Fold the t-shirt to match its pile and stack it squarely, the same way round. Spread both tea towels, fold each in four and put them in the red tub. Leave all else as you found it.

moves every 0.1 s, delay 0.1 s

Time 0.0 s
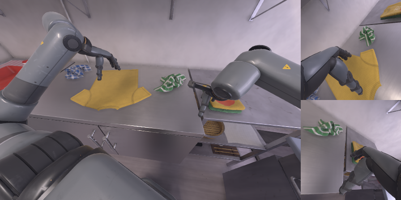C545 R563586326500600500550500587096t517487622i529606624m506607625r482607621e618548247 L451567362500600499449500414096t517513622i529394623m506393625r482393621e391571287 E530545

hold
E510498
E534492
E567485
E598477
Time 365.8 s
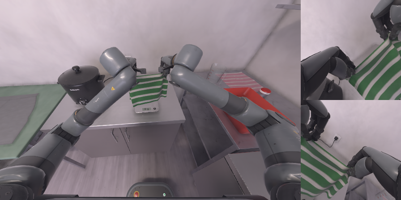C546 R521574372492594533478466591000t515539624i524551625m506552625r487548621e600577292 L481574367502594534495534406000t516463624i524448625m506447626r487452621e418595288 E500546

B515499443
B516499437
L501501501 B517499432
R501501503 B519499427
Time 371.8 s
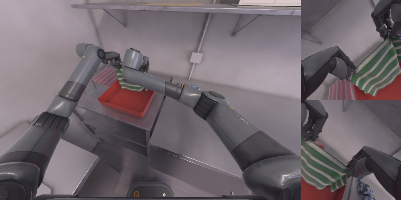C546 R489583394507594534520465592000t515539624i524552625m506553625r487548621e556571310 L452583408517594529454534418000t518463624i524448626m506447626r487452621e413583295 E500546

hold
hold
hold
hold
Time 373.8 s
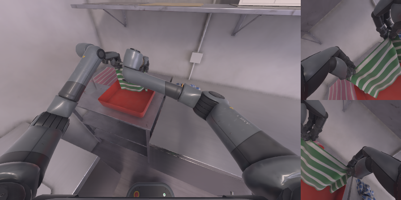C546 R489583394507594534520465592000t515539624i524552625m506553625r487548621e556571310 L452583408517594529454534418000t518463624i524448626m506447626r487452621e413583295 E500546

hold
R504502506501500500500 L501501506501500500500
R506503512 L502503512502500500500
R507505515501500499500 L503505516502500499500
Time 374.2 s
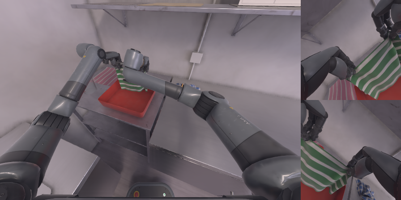C546 R490583396507593535521465591000t515539624i524552625m506553625r487548621e556571310 L453583410518594530454535419000t518463624i524448626m506447626r487452621e414583296 E500546

R507507516502500499500 L503507517502500499500
R506510515503500499500 L502509515503500499500
R506512513503500499500 L502513512503500499500
R506517509503500500500 L501516509
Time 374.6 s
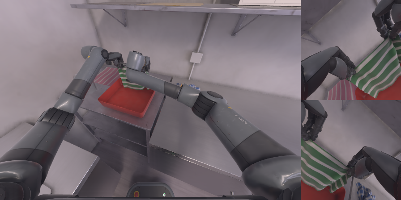C546 R491586402509592537520462590000t515539624i524552625m506553625r487548621e555570310 L454586416520592533454538420000t518463624i524448626m506447626r487452621e418581298 E500546

R505520506502500500500 L501520506502500500500
R504526504 L501525504
R504528502 L500527502
R502522497499500500500e504507498 L498522497499500501500
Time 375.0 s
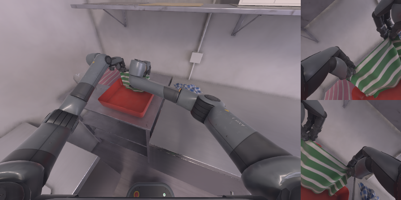C546 R492596405509591540520459589000t515539624i524552625m506553625r487548621e554574309 L455596419521591535455541421000t518463624i524448626m506447626r487452621e420584298 E500546

R499516491498500500500 L496515491498500502500
R497510484498500501500 L493509484498500502500
R495509478497500501500 L492508478498500502500
R495509479497500500500 L491508478498500502500
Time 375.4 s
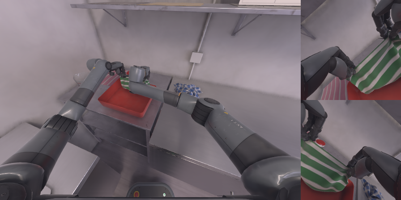C546 R490602401508592538520461590000t515539624i524552625m506553625r487548621e556577308 L453602414520592533454538420000t518463624i524448626m506447626r487452621e418588295 E500546

R496510481496500500500 L492509481497500502500
R497511483496500501500 L494511484497500502500
R497511485496500501500 L494511486497500502500
R498510487 L495510487497500502500
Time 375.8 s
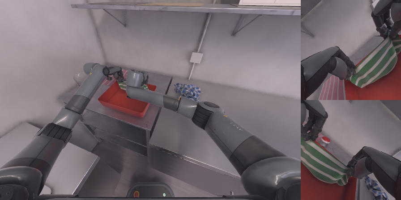C546 R488606393507594534520466592000t515539624i524552625m506553625r487548621e557581306 L451606406517594530453535419000t518463624i524448626m506447626r487452621e414593289 E500546

R498509489497500500500 L495508488
R500506493 L496505493498500501500
L498501498499500501500
hold
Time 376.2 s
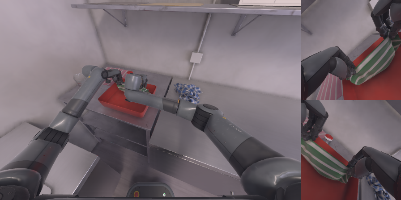C546 R486609389507595531520468593000t515539624i524552625m506553625r487548621e557583305 L449609403516595527453532418000t518463624i524448626m506447626r487452621e411595286 E500546

hold
hold
hold
R500504495499500501500 L497504495499500501500
R499508491498500501500 L496508491498500502500
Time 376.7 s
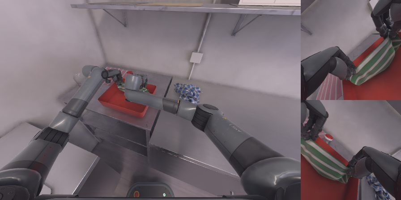C546 R486609389507595531520468593000t515539624i524552625m506553625r487548621e556583305 L449609403516595527453532418000t518463624i524448626m506447626r487452621e411595286 E500546

R498511488496500500500e502504498 L495511487497500502500
R497513486496500500500e502504498 L494512486497500502500
R496515484496500501500 L493515485496500503500
R496517483495500501500 L493515484495500503500
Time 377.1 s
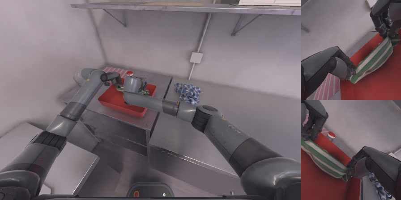C546 R485613384506596527521472594000t515539624i524552625m506553625r487548621e556585305 L447613398514596524452528417000t518463624i524448626m506447626r487452621e409597282 E500546

R496517483494500501500 L494517483495500503500
R497518483493500501500 L494517482495500503500
R496519483493500502500 L493518482494500504500
R496519483493500502500 L493518484494500504500
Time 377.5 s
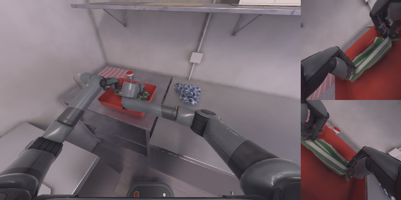C546 R482620377504598520521480596000t515539624i524552625m506553625r487548621e556589302 L445620390511598517451520415000t518463624i524448625m506447626r487452621e406599278 E500546

R497518485493500501500 L494517486494500504500
R498515488494500501500 L495515488495500503500
R499513490495500501500 L496513491496500503500
R499512492496500501500 L497511492497500503500
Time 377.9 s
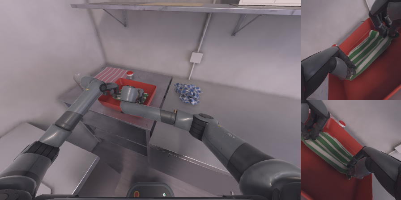C546 R480627371502599511522489597000t515539624i524552625m506553625r487548621e555592300 L442627384506599510451511414000t518463624i524448625m506447626r487452621e405600274 E500546

R500510494497500500500 L497509493497500502500
R501508495497500500500 L497507495
R501505497 L498504498499500501500
hold
